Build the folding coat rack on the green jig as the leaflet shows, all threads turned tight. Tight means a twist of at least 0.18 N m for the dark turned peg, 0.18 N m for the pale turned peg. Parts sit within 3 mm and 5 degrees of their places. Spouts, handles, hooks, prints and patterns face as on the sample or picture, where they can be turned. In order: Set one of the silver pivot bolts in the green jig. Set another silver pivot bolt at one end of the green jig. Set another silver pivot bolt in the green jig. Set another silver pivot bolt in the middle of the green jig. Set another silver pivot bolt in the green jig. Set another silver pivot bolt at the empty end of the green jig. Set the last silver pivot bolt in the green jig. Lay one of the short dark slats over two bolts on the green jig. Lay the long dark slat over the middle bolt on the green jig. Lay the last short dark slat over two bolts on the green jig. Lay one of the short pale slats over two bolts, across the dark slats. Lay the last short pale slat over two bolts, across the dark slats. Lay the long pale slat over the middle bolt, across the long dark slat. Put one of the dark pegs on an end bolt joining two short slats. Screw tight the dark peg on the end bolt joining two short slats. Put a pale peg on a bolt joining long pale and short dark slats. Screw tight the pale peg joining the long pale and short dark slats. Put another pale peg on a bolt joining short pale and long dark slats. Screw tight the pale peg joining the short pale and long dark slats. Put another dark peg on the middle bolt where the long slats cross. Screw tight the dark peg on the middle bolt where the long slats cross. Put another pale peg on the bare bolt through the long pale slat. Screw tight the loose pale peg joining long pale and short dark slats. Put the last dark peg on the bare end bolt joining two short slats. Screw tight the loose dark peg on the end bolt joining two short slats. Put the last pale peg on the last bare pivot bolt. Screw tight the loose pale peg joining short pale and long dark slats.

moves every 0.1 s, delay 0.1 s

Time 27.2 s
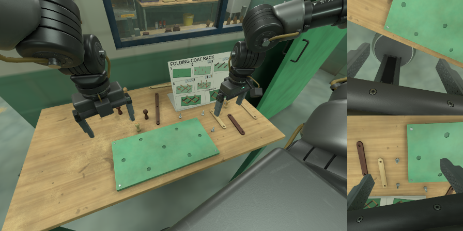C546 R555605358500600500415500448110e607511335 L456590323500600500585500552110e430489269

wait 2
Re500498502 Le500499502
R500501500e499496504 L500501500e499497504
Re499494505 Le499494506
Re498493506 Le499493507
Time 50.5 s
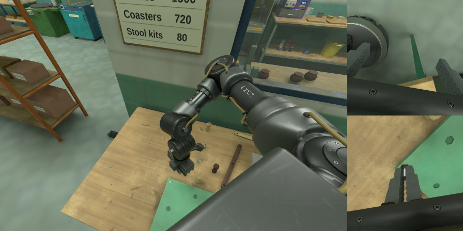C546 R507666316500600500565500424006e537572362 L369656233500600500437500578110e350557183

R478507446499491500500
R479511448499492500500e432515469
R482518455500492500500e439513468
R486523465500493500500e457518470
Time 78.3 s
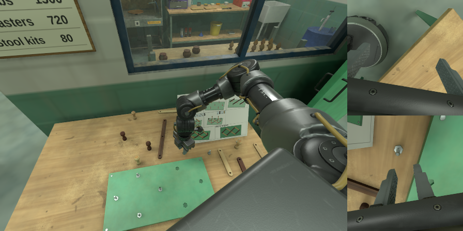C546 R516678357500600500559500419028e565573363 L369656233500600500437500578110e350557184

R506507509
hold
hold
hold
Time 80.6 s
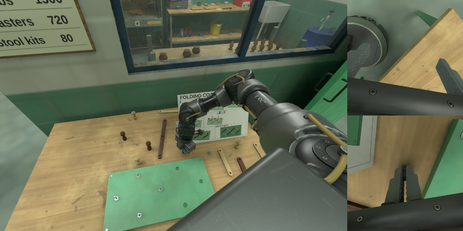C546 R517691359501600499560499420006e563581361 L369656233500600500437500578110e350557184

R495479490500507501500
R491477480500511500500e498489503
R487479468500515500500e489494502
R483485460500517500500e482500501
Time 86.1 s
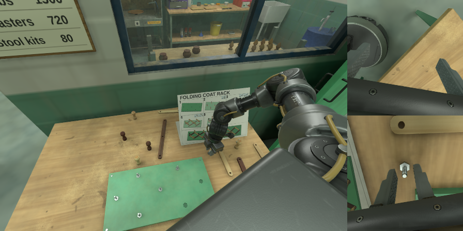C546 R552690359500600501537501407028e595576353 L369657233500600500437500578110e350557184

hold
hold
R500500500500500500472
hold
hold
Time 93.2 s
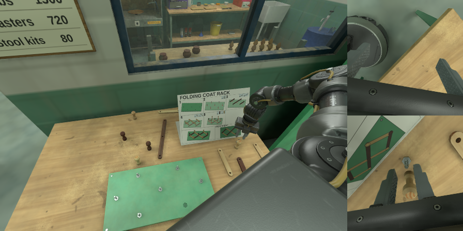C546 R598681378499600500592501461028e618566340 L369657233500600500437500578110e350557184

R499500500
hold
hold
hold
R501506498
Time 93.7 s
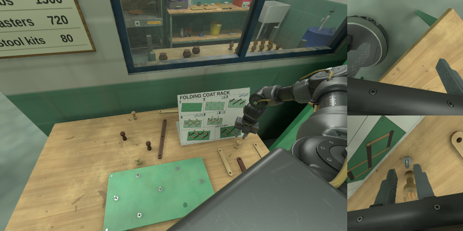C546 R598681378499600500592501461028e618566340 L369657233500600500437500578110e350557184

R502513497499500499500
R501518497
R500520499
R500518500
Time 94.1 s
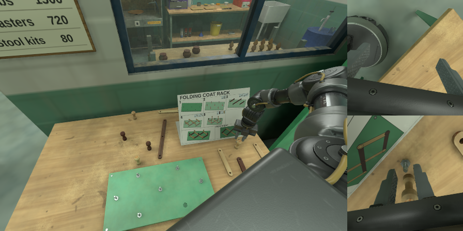C546 R598687377500600499592499461028e614569342 L369657233500600500437500578110e350557184

R500514500
R500507499
R501502499
hold
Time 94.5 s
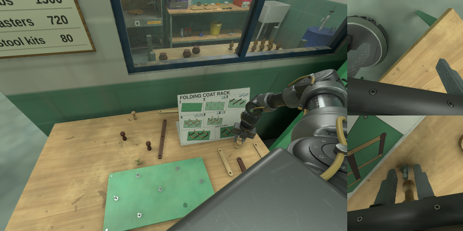C546 R599691377500600500592499461028e613571343 L369657233500600500437500578110e350557184

R500500500500500500472
hold
hold
hold
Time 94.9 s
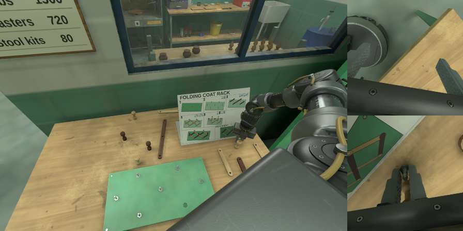C546 R599691377500600499592499461007e613571343 L369657233500600500437500578110e350557184

hold
hold
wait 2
R500491500
R500481500
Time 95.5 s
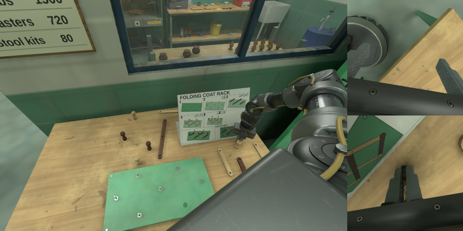C546 R599691377500600499592499461006e613571343 L369657233500600500437500578110e350557184

R500467500
R499457498500499500500
R494452493500498500500
R486454485500497500500
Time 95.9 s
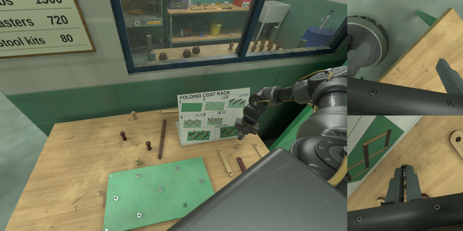C546 R598679377500600500592500461006e619565339 L369657233500600500437500578110e350557184

R474471474500496500500
R464489464499496500500
R458499459499497500500
R457501457499497500500e492501509
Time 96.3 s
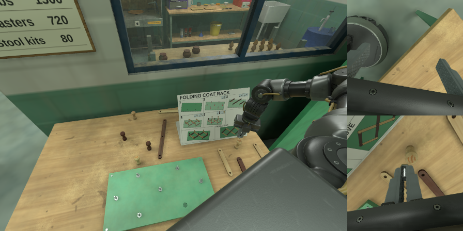C546 R589666368500600500594500466006e624561334 L369657233500600500437500578110e350557184

R457501457500496500500e488502513
R458500457500496501500e482504516
R458500457499497501500e476505521
R458500457499497500500
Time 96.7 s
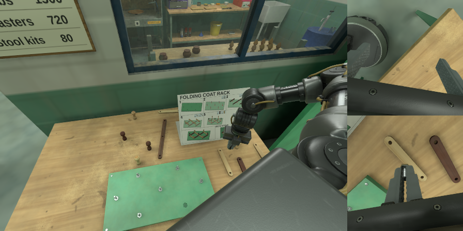C546 R569667348500600500596500471006e617562341 L369656233500600500437500578110e350557184

R458500458500497500500
R458500458500497500500
R457500458499496500500e440517533
R458500457499496500500e427517533
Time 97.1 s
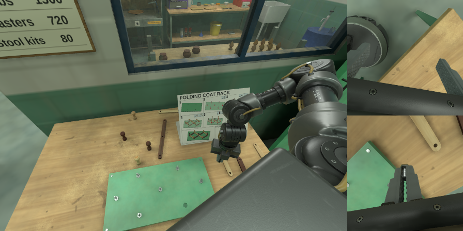C546 R552667330500600501597500475006e597568354 L369657233500600500437500578110e350557184

R459500458500497500500e415518529
R459500459500497500500e404520520
R463500463e406516511
R467500466499498500500e400499503
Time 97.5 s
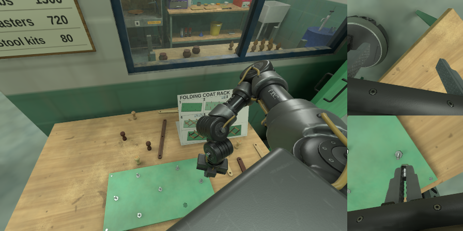C546 R537667316500600500598500480006e570574362 L369657233500600500437500578110e350557184

R469500468499498500500e387480493
R467500467500497500500e381480478
R465502465500497500500e406502467
R471516470500497500500e455533474
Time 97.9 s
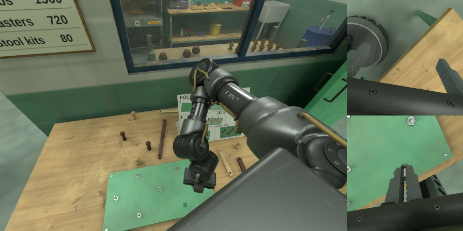C546 R522667300500600500599500484006e516572355 L369656233500600500437500578110e350557184

R482530481500497500500e499550486
R494531493
R500524499500499501500
R500512501
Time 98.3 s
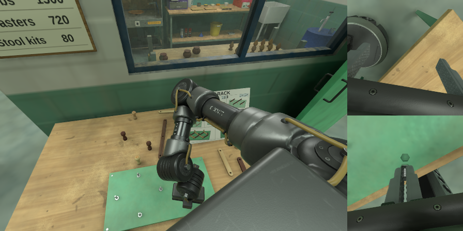C546 R515676294501600500599499487006e516586352 L369657233500600500437500578110e351557184

hold
hold
hold
hold
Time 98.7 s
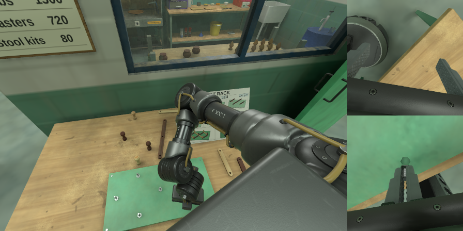C546 R515679294500600500599500487006e519588352 L369657233500600500437500578110e351557184

hold
R501500500
R501500499
hold
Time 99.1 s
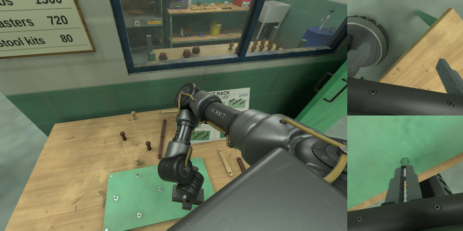C546 R515679294500600500599500487006e518588351 L369657233500600500437500578110e350557183

R501500500
hold
hold
hold
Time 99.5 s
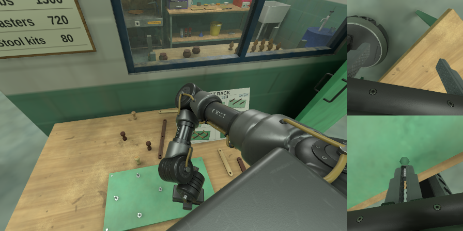C546 R515679294500600500599500487006e519589352 L369657233500600500437500578110e350557184

R499506500
R499512500
R500515501e520518501
R500515501e525522501
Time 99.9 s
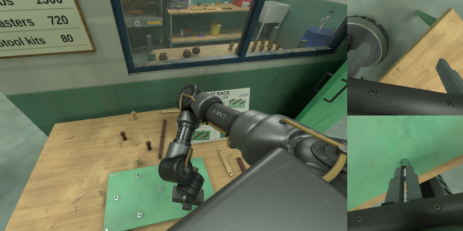C546 R515682294500600500599500487006e523592352 L369657233500600500437500578110e351557184

R501512501
R501509500
R500506500
R500506500
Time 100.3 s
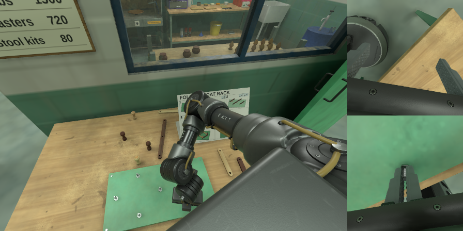C546 R515687294500600500599500487006e527597351 L369656233500600500437500578110e350557184

hold
hold
R500506500
hold
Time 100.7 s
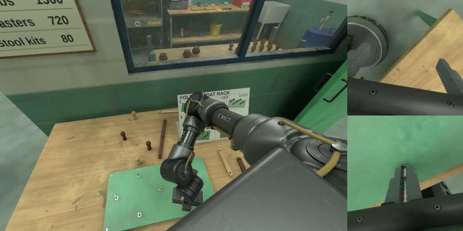C546 R515687294500600501599500487006e527597351 L369657233500600500437500578110e350558184

hold
R500504501
R499503501499499501500
R499503501499494501500
R498503500500491500500
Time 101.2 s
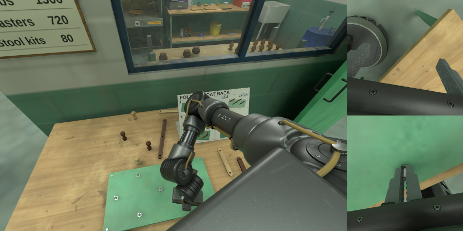C546 R515687294500600500599500488006e528597352 L369657233500600500437500578110e350557184

R499503499500498500500
R499503498500508501500
R501503498500513501500
R502503498499513500500
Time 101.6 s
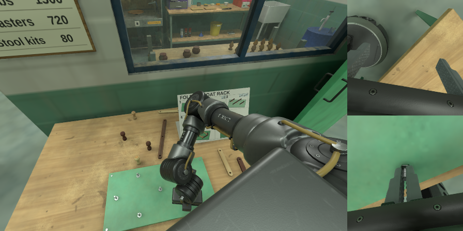C546 R515687294500600500599500487006e528598351 L369657233500600500437500578110e351557184

R502500501500503500500
R502499501500493500500
R502500502500486499500
R501500503500487499500
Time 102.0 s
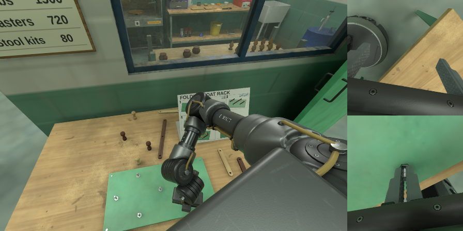C546 R515687294499600500599501486006e530598351 L369657233500600500437500578110e350557184

R500500503500496500500
R500500503501506500500
R500500502501507500500
hold
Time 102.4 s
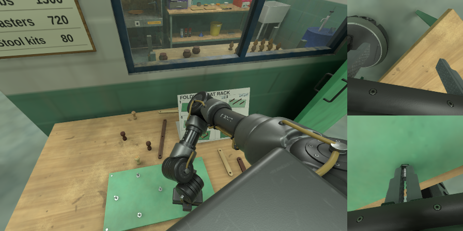C546 R515687294500600499600500490006e530598352 L369657233500600500437500578110e350557184

R501500501
hold
hold
R500501501
R500503501
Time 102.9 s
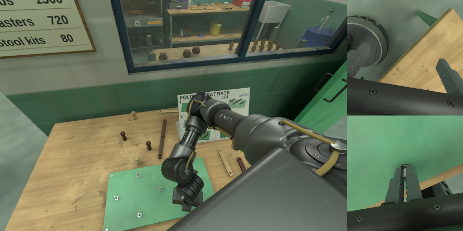C546 R515687294499600499599500487006e530598351 L369657233500600500437500578110e350557184

hold
hold
hold
R500500501501501500514
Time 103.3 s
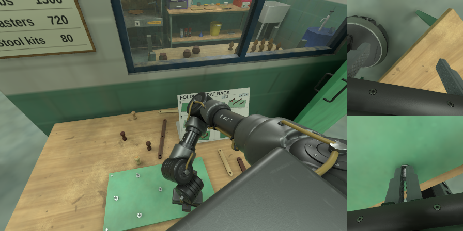C546 R515688294500600499599500488006e530598351 L369657233500600500437500578110e350557184

hold
hold
hold
R500496499500499500524
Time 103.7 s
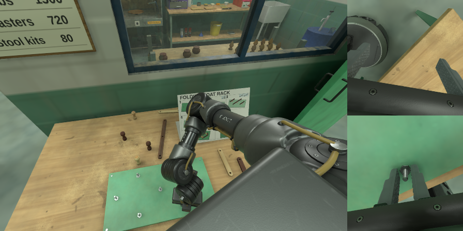C546 R515688294500600500599500487020e529598351 L369657233500600500437500578110e350557184

R500489499
R506481502e492484506
R516475507500499500500
R530477513500497500500
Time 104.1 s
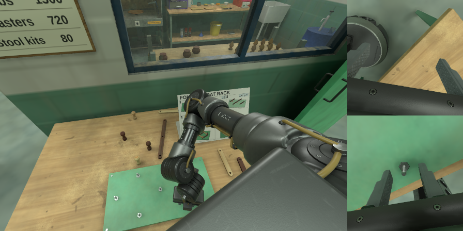C546 R516683294500600500599500488044e527595352 L369657233500600500437500578110e350557184

R543484519500496500500
R551492522500496500500
R554497523500496500500
R554499523500496500500
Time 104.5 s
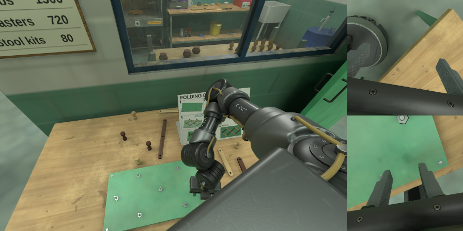C546 R536677303500600500600500494044e558588359 L369657233500600500437500578110e350557183

R553499523500496500500
R552500522500496500500
R552500522500496500500e596469461
R553500523501495500500
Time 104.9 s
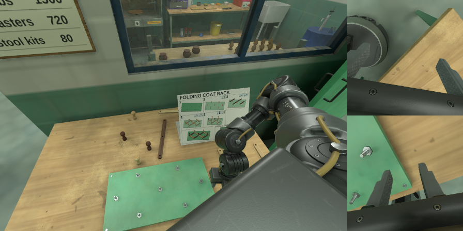C546 R555677311500600499600500498044e593582352 L369657233500600500437500578110e350557184

R552500523501495500500
R553501523500496500500
R553502523500496500500
R550504521500495500500
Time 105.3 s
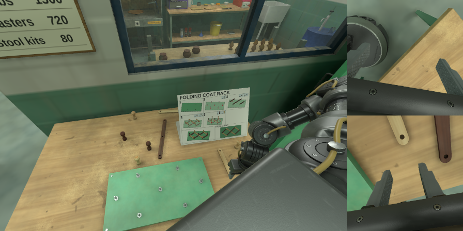C546 R579677321500600500600500505044e627566330 L369657233500600500437500578110e350557184

R545506519500496500500
R534508515500497500500
R521510510501498500500
R511509505
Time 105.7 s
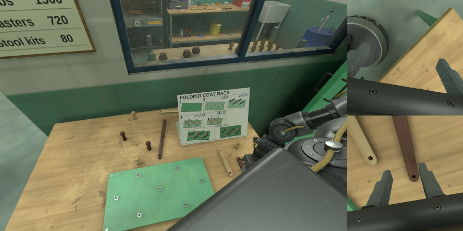C546 R594680328500600500600500509044e633561322 L369657233500600500437500578110e350557184

R504504502500499500500
hold
hold
hold
hold
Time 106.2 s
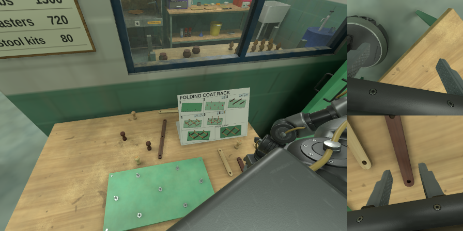C546 R595681328500600500599500510044e633562322 L369657233500600500437500578110e350557184

hold
R499500499
R498500499
R499500499
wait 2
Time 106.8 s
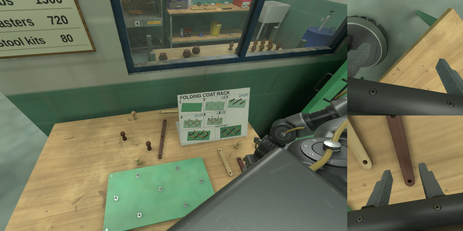C546 R595681328500600500599500510044e633562322 L369657233500600500437500578110e350557184

R500508499
R499516499500501499500
R499523499
R499525500
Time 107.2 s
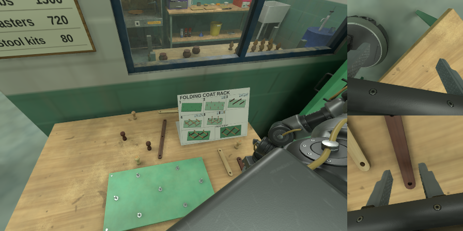C546 R595687328501600500600499509044e630565326 L369657233500600500437500578110e350557184

R500522499
R500515499
R500508500
hold
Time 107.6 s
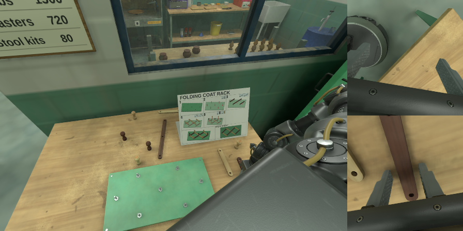C546 R595694327501600500600499509044e627569329 L369657233500600500437500578110e350557184

R500500500
R500499500500500501460
R500500500500500501460
R500500500500500500460
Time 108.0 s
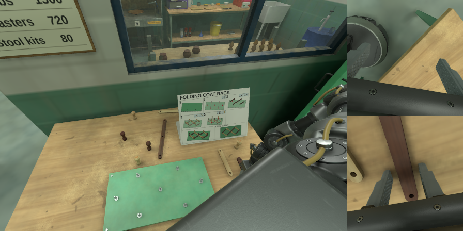C546 R595694328500600500600500509044e627570329 L369657233500600500437500578110e350557184

R500500500500500500460
hold
hold
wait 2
R500492500
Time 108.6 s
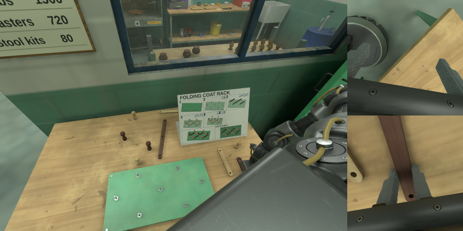C546 R595694328500600500600500509023e627570329 L369657233500600500437500578110e350557184

R497483499500501499500
R488473498500504500500
R476468497500506500500
R461472496500507500500
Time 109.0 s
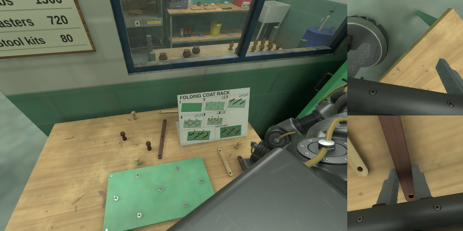C546 R591686327500600500600500506023e630565327 L369657233500600500437500578110e350557184

R449481494500508500500
R443490494500508500500
R442495494500508500500e455523541
R442498493499508500500
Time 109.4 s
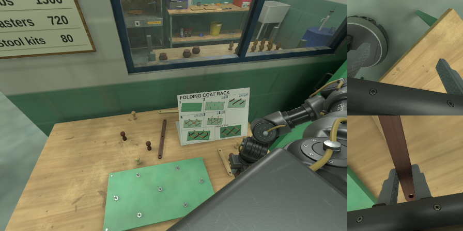C546 R571679325500600500600500495023e618572338 L369657233500600500437500578110e350557184

R441499493500509500500
R442500492500509499500
R442500492500509500500
R441500493500508500500
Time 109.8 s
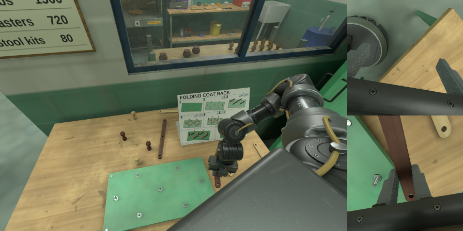C546 R547679322500600500599500483023e590582354 L369656233500600500437500578110e350557184

R442500493500508500500e423512519
R442500493500509500500e423507514
R442500493500509500500
R442500492500509500500
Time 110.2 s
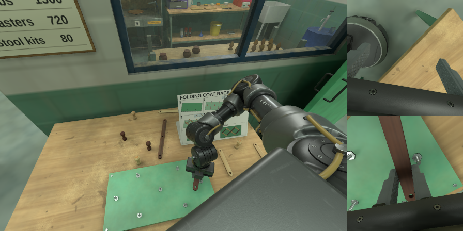C546 R523679319500600500596500472023e559586360 L369656233500600500438500578110e350557184

R442499492500508500500
R443499493500508500500e441500493
R443500493500508500500e440491492
R442500493500509501500e442490489
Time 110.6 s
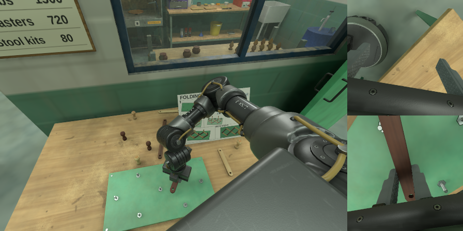C546 R500679317501600500592499460023e533586357 L369657233500600500437500578110e350557184

R442500493500508501500e447494485
R442499493500508500500
R442499493500508500500
R443500493500508501500
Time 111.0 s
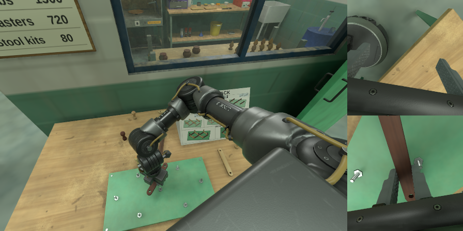C546 R479678314501600500587500451023e517584353 L369656233500600500437500578110e350557184

R443500493500508501500
R448500493500508501500
R455499494500507500500
R466499496501505500500
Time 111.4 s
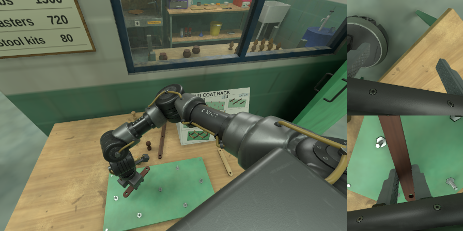C546 R453679311500600500580499440023e497585340 L369656233500600500437500578110e350557184

R478499498501503501500
R490500499
hold
hold
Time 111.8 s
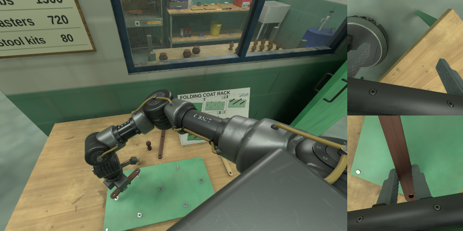C546 R445678310500600500578500437023e493585336 L369656233500600500438500578110e351557184

hold
hold
R500504500
R500508500499501499500
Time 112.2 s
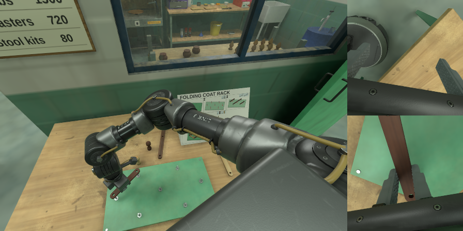C546 R445679310500600500578501437023e493585336 L369656233500600500437500578110e350557184

R500509500
R500508500
R500507499
R500505499
